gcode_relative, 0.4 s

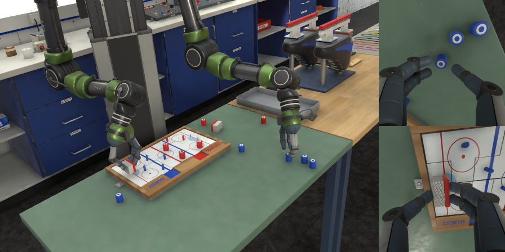R 351 -95 66, -2 4 -100, -45 89 4, 21, tips 0 -20 145, 12 18 146, -12 17 147. L 488 430 48, -6 2 -100, 97 -25 -6, 31, tips 0 24 146, 12 -24 146, -12 -24 146. Base. Camera 1386 -126 693, -86 21 -46, 29 95 -10

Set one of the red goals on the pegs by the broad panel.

T1 G91 G1 X0.6 Y0.9 Z-1.4 A-0.1 B0.6 C0.5 S6.3
T2 G91 G1 X-0.2 Y-0.7 Z-2.8 A0.0 B0.0 C0.0 S30.8
